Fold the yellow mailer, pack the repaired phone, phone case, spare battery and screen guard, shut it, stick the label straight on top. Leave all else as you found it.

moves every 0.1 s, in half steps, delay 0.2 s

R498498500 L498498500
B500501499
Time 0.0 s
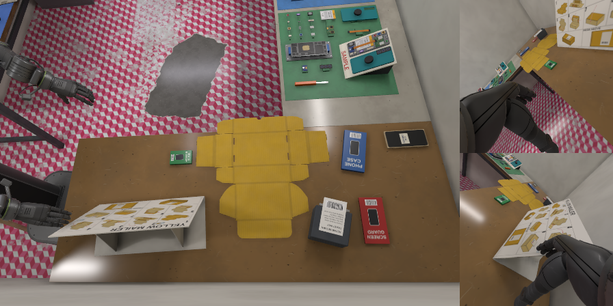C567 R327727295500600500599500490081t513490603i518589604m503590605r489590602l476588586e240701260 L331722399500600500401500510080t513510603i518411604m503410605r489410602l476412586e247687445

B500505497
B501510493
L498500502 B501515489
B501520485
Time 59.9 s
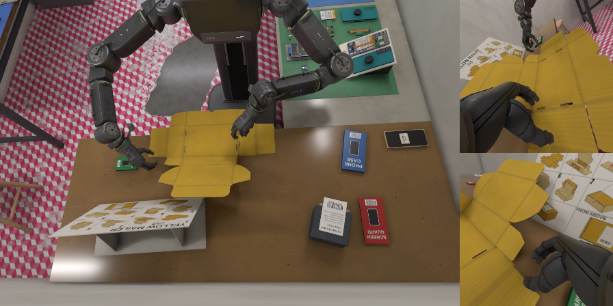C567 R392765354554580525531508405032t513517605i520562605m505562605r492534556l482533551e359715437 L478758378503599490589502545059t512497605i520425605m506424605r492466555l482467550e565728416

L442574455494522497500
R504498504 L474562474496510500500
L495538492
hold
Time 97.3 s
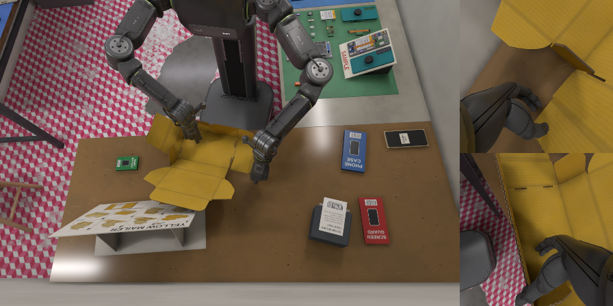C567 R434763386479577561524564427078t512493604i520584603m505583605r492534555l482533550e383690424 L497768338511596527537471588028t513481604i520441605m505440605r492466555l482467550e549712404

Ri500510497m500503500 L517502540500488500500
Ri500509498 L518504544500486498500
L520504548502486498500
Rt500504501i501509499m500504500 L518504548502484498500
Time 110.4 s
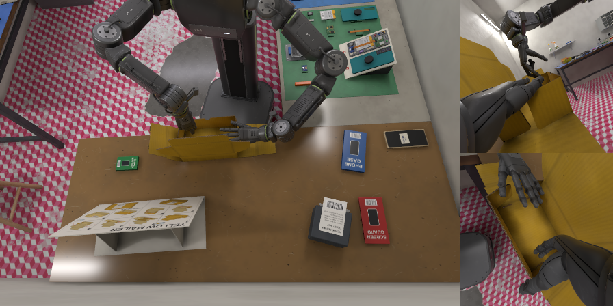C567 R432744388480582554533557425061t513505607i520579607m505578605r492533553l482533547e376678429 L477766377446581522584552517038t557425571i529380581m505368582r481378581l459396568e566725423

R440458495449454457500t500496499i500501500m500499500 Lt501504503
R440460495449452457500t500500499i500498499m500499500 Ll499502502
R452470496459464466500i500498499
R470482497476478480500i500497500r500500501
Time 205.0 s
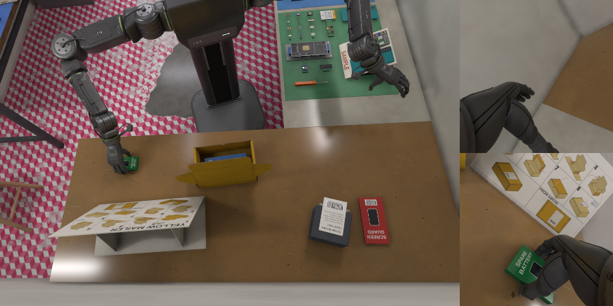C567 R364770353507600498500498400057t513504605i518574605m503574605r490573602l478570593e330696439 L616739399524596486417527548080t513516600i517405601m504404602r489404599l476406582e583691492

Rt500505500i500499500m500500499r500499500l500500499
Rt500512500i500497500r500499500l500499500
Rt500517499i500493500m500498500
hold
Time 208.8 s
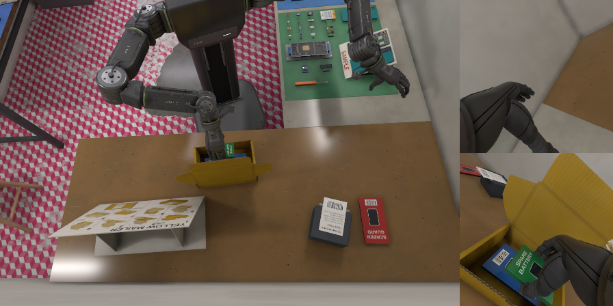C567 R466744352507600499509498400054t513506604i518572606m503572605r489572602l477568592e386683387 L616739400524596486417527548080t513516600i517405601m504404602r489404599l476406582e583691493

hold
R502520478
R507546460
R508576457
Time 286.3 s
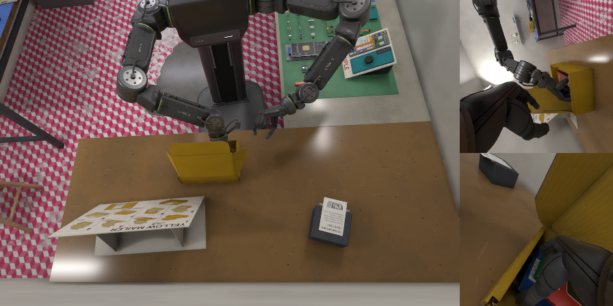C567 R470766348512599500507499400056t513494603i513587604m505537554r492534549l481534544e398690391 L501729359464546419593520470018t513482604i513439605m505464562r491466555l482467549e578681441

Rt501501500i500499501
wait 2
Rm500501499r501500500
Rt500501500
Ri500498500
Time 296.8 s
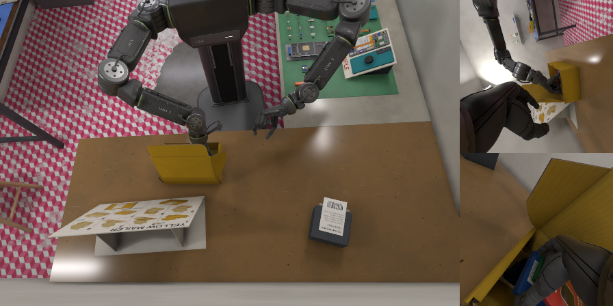C567 R449761346500600498501498400055t513492603i513582606m505536558r492534552l482533547e385683395 L501729359464546419593520470018t513482604i513439605m505464562r491466555l482467549e578681441

R498500502500500500500t500516501i501485502m500500497r500500498l500500498
Rt499515501m501500497r500500498l500500498
Ri501486502m501500497r500500498l500500498
R498498502
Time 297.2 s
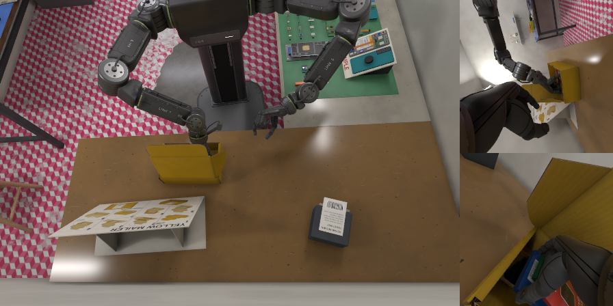C567 R449761346500600499500499400052t514495604i513583605m505536557r492534552l482533547e385683395 L501729359464546419593520470018t513482604i513439605m505464562r491466555l482467549e578681441

Rm500500498r500500498l500501498
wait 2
R506498503i501485502m500501499r500501499l500501499
R512498505
R518498506
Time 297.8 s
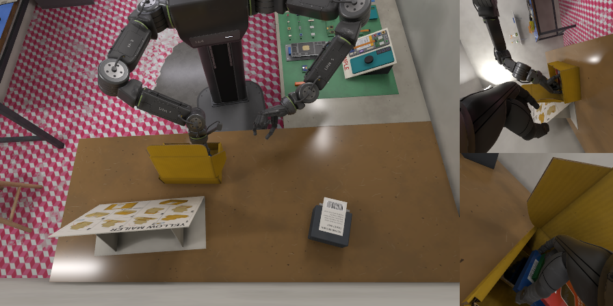C567 R449761346500600499500499400052t514495604i513584605m505537554r492534549l482534544e385683395 L501729359464546419593520470018t513482604i513439605m505464562r491466555l482467549e578681441

R520498506
Ri500485502r500501499
Rt501511501i500489502
R502498502t500503501i500496501
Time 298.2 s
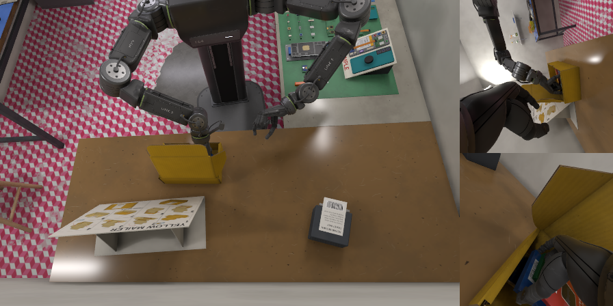C567 R451761347500600499500499400053t513495604i513584605m505538553r492535548l482535543e387684394 L501729359464546419593520470018t513482604i513439605m505464562r491466555l482467549e578681441

Rt500499500i500501500r500499501
Rt500499500i500501500
Rt500499500i500501500
Rt500496499i500503499m500500502r500500501l500500501
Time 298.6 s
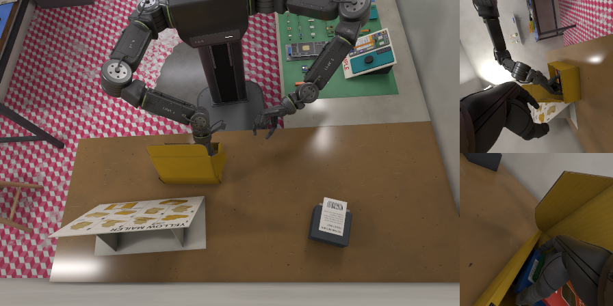C567 R452761347500600499500499400055t512494604i513585605m505538553r492535547l482535543e387684394 L501729359464546419593520470018t513482604i513439605m505464562r491466555l482467549e578681441

R498498502t500495499i500504499m500500505r500498502l501498502
Rr500499505l501498503
Rm500500505l500499502
Rm500499504l500500502
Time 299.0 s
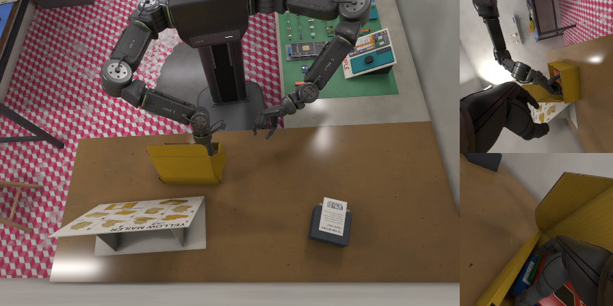C567 R452761347500600499500499400059t512491603i513588604m505537555r492534549l482534544e387684394 L501729359464546419593520470018t513482604i513439605m505464562r491466555l482467549e578681441

Rm500499504r500500502l500500503
hold
Rt501501500r500500502
Rl500500501
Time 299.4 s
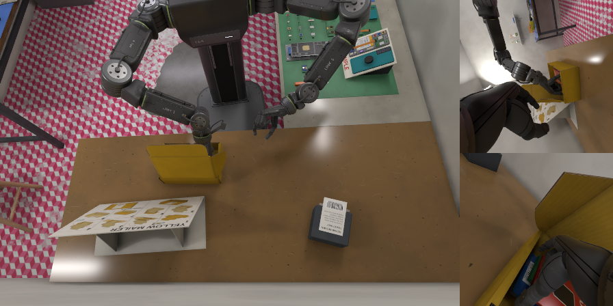C567 R452761347500600499500499400062t512489603i513590604m505536561r492533553l482533547e387684394 L501729359464546419593520470018t513482604i513439605m505464562r491466555l482467549e578681441

Rl500500501
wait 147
R496474502t499511502i499491502
R490446505500500498500i499490502e487466509
R474410518501494490500t500510501i500492501
R457388538504488482500t500506500i500495500
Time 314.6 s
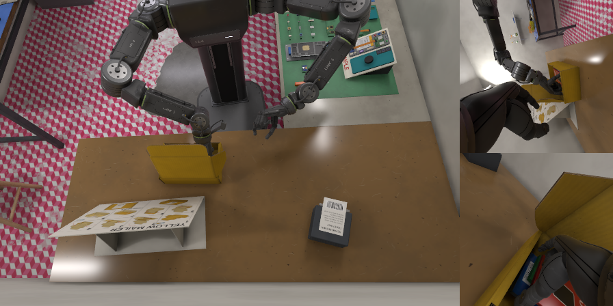C567 R452761347500600499500499400058t513492603i513587604m505536562r492533555l482533550e387683394 L501729359464546419593520470018t513482604i513439605m505464562r491466555l482467549e578682441

R439382561506484474500t500504500i500496500
R427386580506482472500t500505500i500495500
R411400583507482470500t500505500i500495500e354482608
R395412575507480470500i500496500e357502624 L496498502
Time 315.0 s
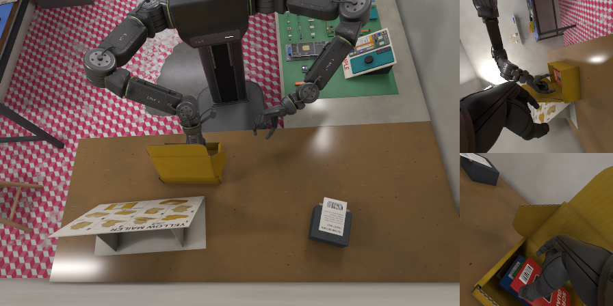C567 R447745351508600500505500400042t513503604i513577605m505536562r492533555l482533550e375675400 L501729359464546419593520470018t513482604i513439605m505464562r491466555l482467549e578682441

R377428556509480471500t500503500i500496500e364526637 L478498496502506500500
R362440538509480471500t500503500i500495500e379548642 L457496490504512498500
R351448523509482471500t500503500e400562640 L439496485506516497500e457474444
R348452513507482470500t500504500i500495500e425564626 L433496484506518497500e449470439
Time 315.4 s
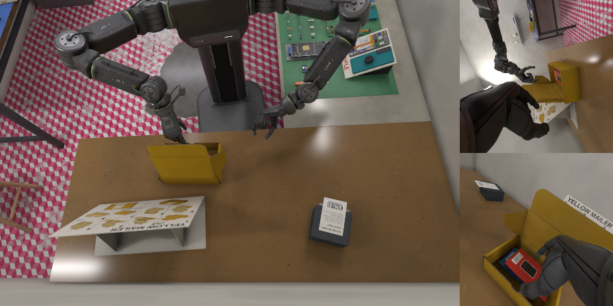C567 R431729363523597505516502401034t513508604i513572605m505536562r492533555l482533550e350674419 L500728359463546419593520469018t513482604i513439605m505464562r491466555l482467549e578681441

R352460489507480468500t500504500i500495500 L433496484506518497500
R361470462507480468500t500504500i500495500 L435496484506518499500
R378486423507480468500t500504500i500495500 L435496484506518499500
R401506397505482470500t500504500i500495500 L433496484506518499500
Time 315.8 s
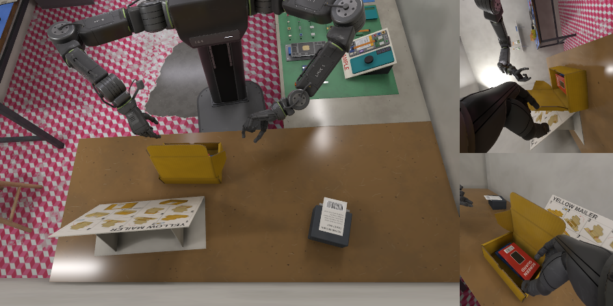C567 R407721365538592513526503404027t513512604i513566605m505536562r492533555l482533550e336684440 L490728356457549425590520461018t513482604i513439605m505464562r491466555l482467549e570677431

R447542399502486476500t500504500i500495500 L433496484506518499500
R487570417501490484500t500504500i500494500 L437496486506516499500
R510566451t500504500i500494500 L457496492504512498500
R512540477t500504500i500494500
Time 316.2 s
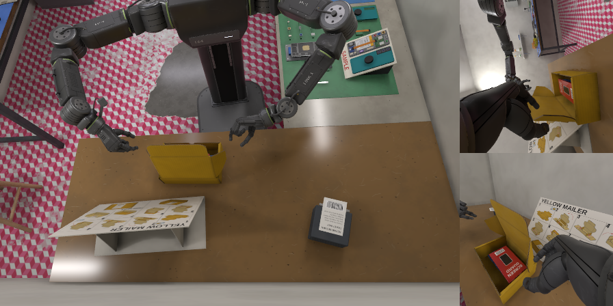C567 R390723349552582522538501407018t513517604i513559606m505536562r492533555l482533550e339686432 L477728352449553432585520452018t513482604i513439605m505464562r491466555l482467549e559674421

R508516497498500500500t500504500i500494500 L494498501
R504502502t500505500i501494500
Rt500505500i501494500
Rt500505500i501494500
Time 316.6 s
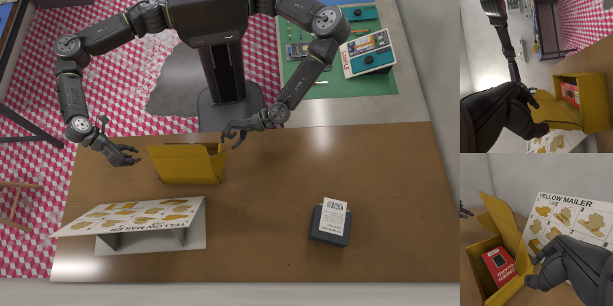C567 R391730345554581523539500408011t513521605i513553606m505536562r492533555l482533550e341687428 L472728352447554435583521448018t513482604i513439605m505464562r491466555l482467549e556674419

Rt500505500i501494500
Rt500505500i501495499
R506496503t499505500i500496499 L506498503
Rt500505500
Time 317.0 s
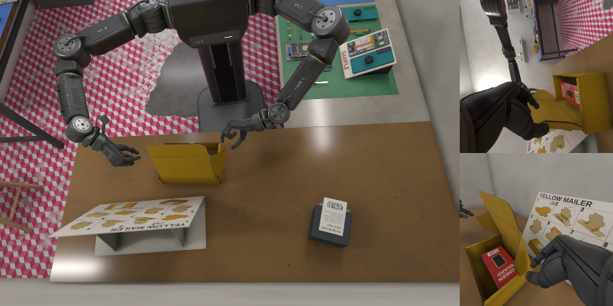C567 R391730344554581523539500408002t513527605i514546606m505536562r492533555l482533550e341687428 L472728351446554435583521448018t513482604i513439605m505464562r491466555l482467549e556674419

Rt500505500
Rt500506500
Rt500503499i500497499
Rt501508497i502492497m500500499r500500499l500500499
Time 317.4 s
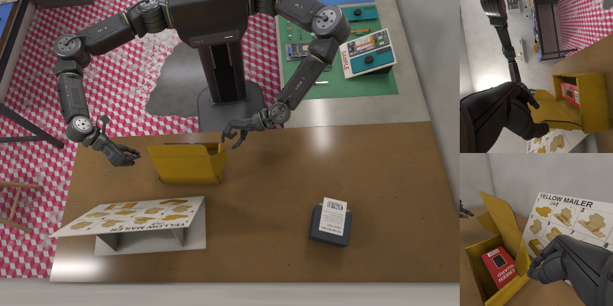C567 R392730344554581523539500408000t513532605i514543605m505536562r492533555l482533550e342687428 L473728351446554435583521448018t513482604i513439605m505464562r491466555l482467549e556674419

Rt501506498i501494498m500500497r500500498l500500498
R506502503r500500497 L495504494502500500500
R512508503m500500497l500500498e505496492 L484510479506500501500
R520512502r500501498e507494489 L471520467508500501500
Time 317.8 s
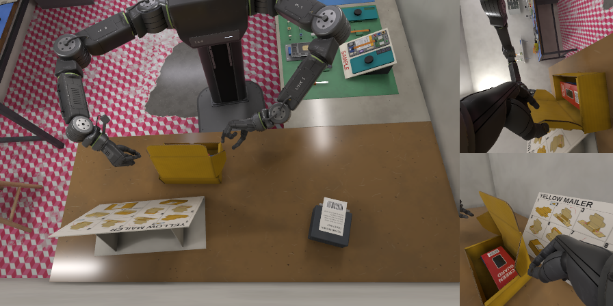C567 R392730344554581523539500408000t513534605i514542605m505536560r492534554l482533548e342687428 L473728351447554435583521449018t513482604i513439605m505464562r491466555l482467549e556674419

R522516500500502500500t501504498m500500498 L463528463
R526514504i501495498l501501499 L462528475504498500500t500497500i500503500
R531510513 L468520495502494500500t501486497i501514497m500500498r500500499l501500499
R532504519t500505498 L473512512500490502500t500496500i500504500m500499500r501500500l501500501
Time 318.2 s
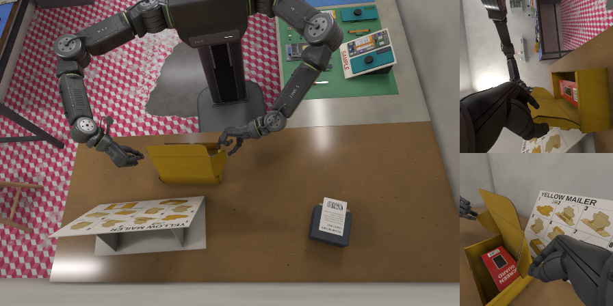C567 R394732344554581522539500408000t513534605i514542605m505536558r492534552l482533547e342686427 L468731346446557438583523449018t513482604i513440605m505464562r491466555l482467549e550676414

R530502521i501496499r499500499 L478506520500484504500t500493498i500507498m500500499l501500500
R529500519 L480506520499480506500t501488496i502511496m500500498r500500498l500500498
R527502514t501504499 L479504516499478506500t503477490i504522490m500500497l500500498
R525500510 L479502514499476506500t502482493i503515493m500500497r500500497l500500498
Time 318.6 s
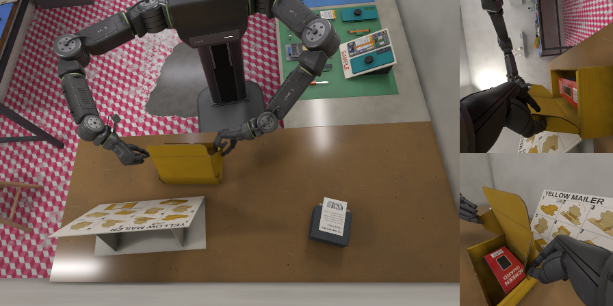C567 R399733347554581522538500408000t512534604i514542605m505536557r492534551l482534546e342686428 L463734347450556435586524455005t513474603i513449604m505463561r492466555l482467549e549679413

R525500508 L477502512499476506500t502485493i502512494m500500497r500500498l501500498
R523500508i500497499 L475502510499476506500t502483493i502514493r500500498
R524498506 L473502506499478506500t502480491i500518491m500500497r500500498l500500498
R520500506 L480502504500482504500t502479490i501519489r500500498l500500498
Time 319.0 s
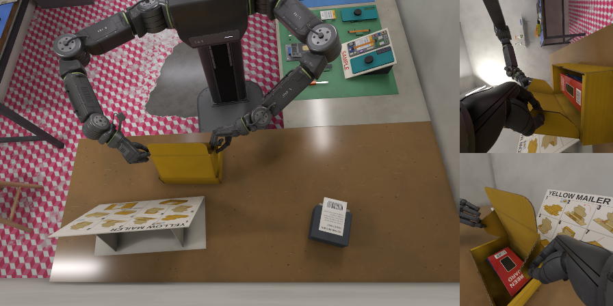C567 R403734348554581522538500408000t512533604i515541605m505536557r491534551l482534546e342686428 L460735348457555428590527467000t514467601i518456602m505463557r492466552l483467547e552685414

Ri501497499 L488500501500488504500t502477489i503522487m500500498r500500498
L496500502t503477489i504523487m500500498r500500498l500499498
R504498502 Lr500499498
R504502504t500504498 L499504506494500501500i505524486m500499498
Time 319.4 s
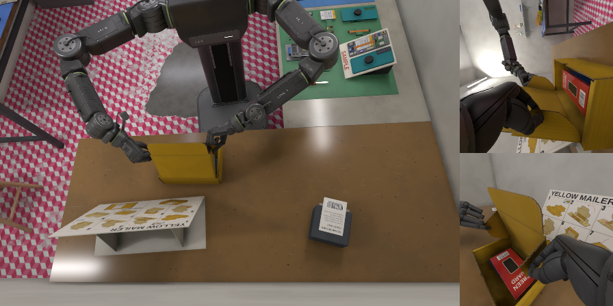C567 R405734349554581522538500408000t512533604i515542605m505536557r491534551l482534546e342686427 L457735348463554424593529476000t513465601i514456603m505463555r492467549l482467544e554695414

R503508512i500497499 L501512514484502501500
R502514518 L500520520476502502500
R504518520i500498499 L502524522470500501500i505524485r499499499l500499499
R502518520 L504526522468502501500
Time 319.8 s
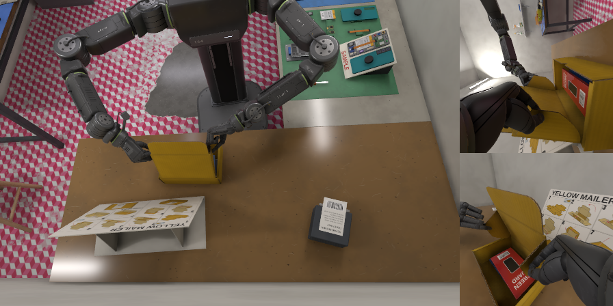C567 R406735349554581522538500408000t512533604i515541605m505536557r491534551l482534546e342686427 L457736349463550422593528475000t513465602i514456603m505462553r492466548l482466543e555699415

R502520518 L506526519468504499500
R500520518 L509526517468510497500
R499518516 L511526515470516495500
R497518514t501503499 L513526513473520492500
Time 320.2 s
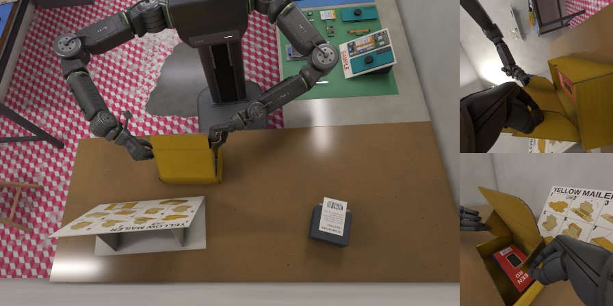C567 R406738352554581522538500408000t512533604i515542605m505536557r491534551l482534546e341688429 L457739352462536415592523469000t513465602i514456603m505462553r491465547l482465542e557714420

R495518512 L513524513475520490500
R495514510 L513520509479518490500
hold
hold
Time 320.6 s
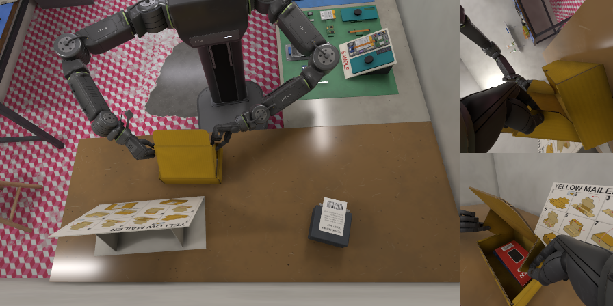C567 R405741354554581522538500408000t512533604i515542605m505536557r491534551l482534546e340689431 L459743354455525414589513457000t513465602i514456603m505462553r491465547l482465542e558717423

L502504502498502498500
L500502502
Ri501498499
R496494502
R466472503t500496500i499506501m500500501r500500501l500499501
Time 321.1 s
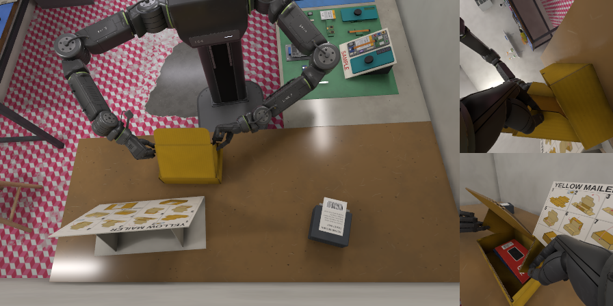C567 R405742355554581522538500408000t512533604i515542605m505536557r491534551l482534546e339689431 L459744355453522415588509454000t513465602i514456603m505462553r491465547l482465542e559716423

R435444504500500504500t500483501i498521503m500500503r500499502
R433410504497502508500t500474500i498529501m500500505r500499504l500500502e485480537
R454384502495502516500t500478500i499523499r500500504l500500502e492466523
R484366499492502523500r500500502 Lt504478489i506524484r500499500
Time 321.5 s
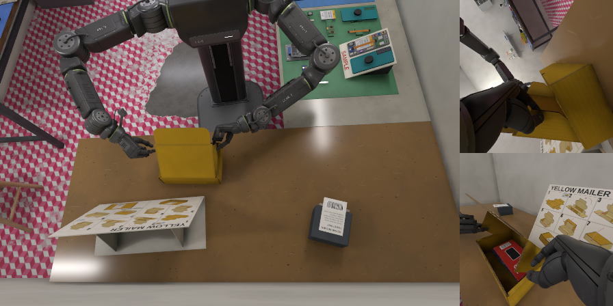C567 R397735355553582522538500407017t512519605i513560607m505536560r491533553l482533547e337688435 L459744355453522415588509453000t513465602i514456603m505462553r491465547l482465542e559716423

R506360495489504529500t500496500r500500501l500500501
R533362491489506535500i500501500l500500501
R555370487487506539500
R584396485486506541500t500501500e547418448
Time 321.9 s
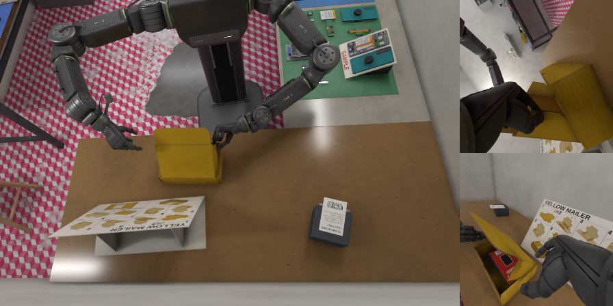C567 R395716354543589517537500407035t512507604i513572605m505536562r491533555l482533549e337683437 L459744355453522415588509453000t513466602i514456603m505462553r491464547l482465542e559716423

R608426483487506539500e559414441
R626466485487506535500i499499500e572418434
R636498486489504529500e580428431
R640518488490504525500i500499500e591438428
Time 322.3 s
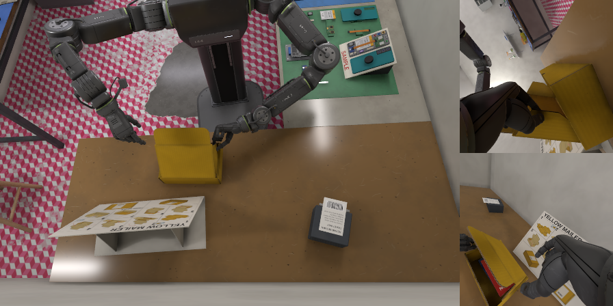C567 R408700351522597509533501406034t512507604i513572606m505536562r491533555l482533549e344671430 L459744355453523415588509453000t513466602i514456603m505462553r491464547l482465542e559716423

R642524488490502521500e601444426
R642526488490502521500e615448428
R636526488492502519500e618456434
R597518492495502514500
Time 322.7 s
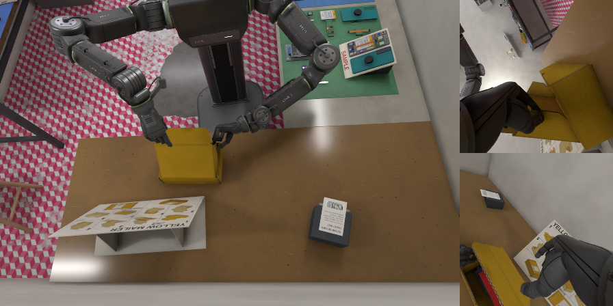C567 R430703349508600503531501405034t512507604i513571606m505536562r491533555l482533550e358660418 L459744355453523415588509453000t513465602i514456603m505462553r491464547l482465542e559716423

R554510499
hold
R502500502498500500500
hold
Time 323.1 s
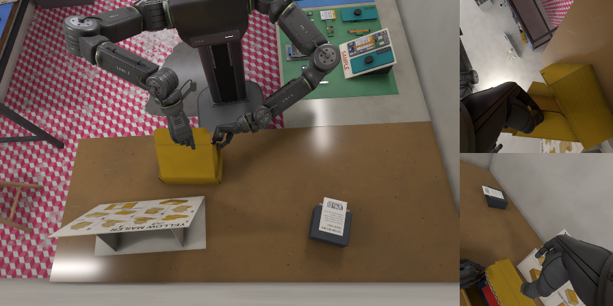C567 R445706347500600500530500405034t512507604i513571606m505536562r491533555l482533550e373654410 L460744355453522415588509453000t513465602i514456603m505462553r491464547l482465542e559716423

hold
Lt504479489i506525483
hold
hold
R496498502
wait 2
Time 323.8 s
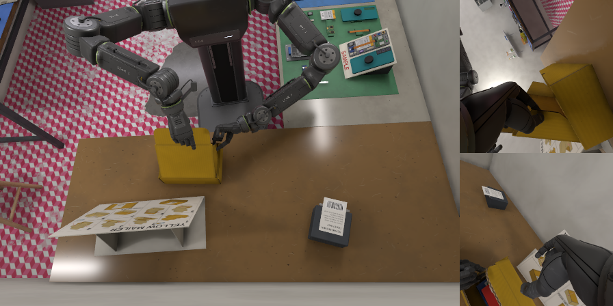C567 R445706347500600500530500405034t512507604i513571606m505536562r491533555l482533550e374654410 L459744355453523415588509453000t513465602i514456603m505462553r491464547l482465542e559716423

hold
hold
R508524505
R515546509
R516552519
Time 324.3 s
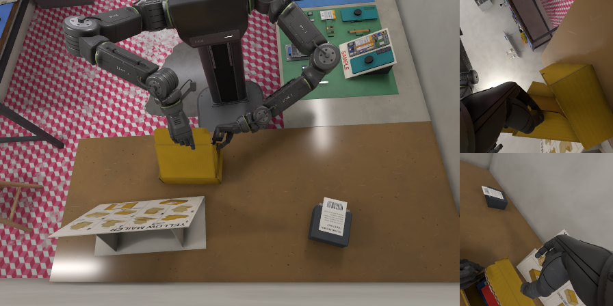C567 R445706347500600500530500405034t512507604i513571606m505536562r491533555l482533550e374654410 L459744355453523415588509453000t513465602i514456603m505462553r491464547l482465542e559716423

R512542527
R505534535498500500500
R503534538496500500500
R501536536496498500500
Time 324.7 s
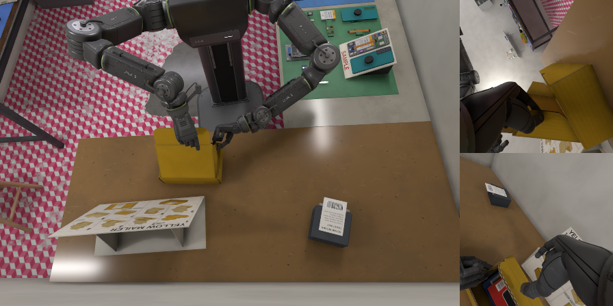C567 R447714351500600499530499405034t512507604i513571606m505536562r491533555l482533550e374656409 L460744355453523415588509453000t513465602i514456603m505462553r491464547l482465542e559716423

R501540530494498499500e498506500
R502542522
R501544514496500502500t501498501
R499542506t502497501
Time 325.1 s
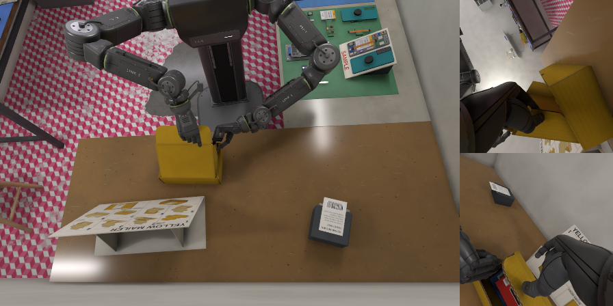C567 R447719355500600497530497405031t512510604i513571606m505536562r491533555l482533550e373657409 L459745355453523415588509453000t514465602i514456603m505462553r491464547l482465542e559716423

R500540500496502502500t501501501i500498500 Lt502479490i506525483
R499534494494504505500t500504500
R499528490489508511500t500514498i500488499m500500498r500501498l501500499
R497524488486510517500t501525495i502479496m500500497r500500497l501500498
